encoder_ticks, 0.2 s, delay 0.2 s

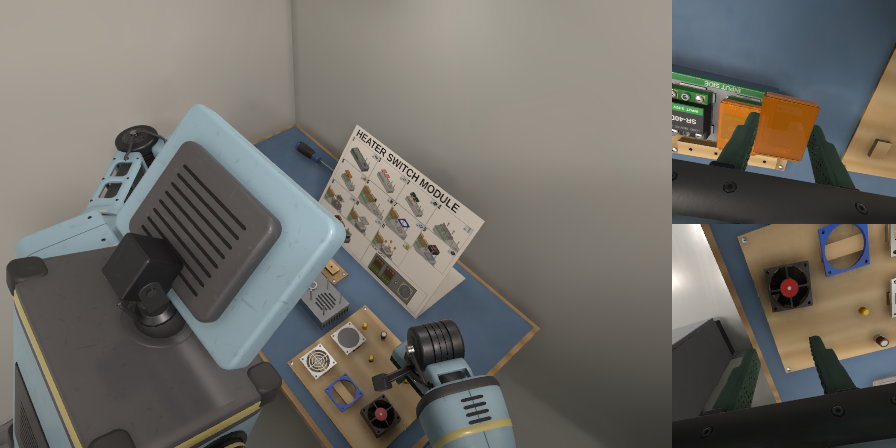R joints 128 59 -96 123 -82 90 -113, 420 -258 123, 1 0 -100, 6 100 0, 52. L joints 111 57 -82 122 90 -96 65, 422 248 91, 0 1 -100, 1 100 1, 49. Torso joints 416. Base. Camera 90 -377 973, 43 48 -76, 77 -64 4
3509,2716,958,3443,1115,3076,764,52,3313,2691,1119,3440,3074,961,2788,49,416,0,0,2048

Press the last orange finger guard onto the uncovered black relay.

3512,2716,959,3444,1117,3077,765,52,3337,2484,1109,3349,3078,952,2904,40,415,0,0,2048
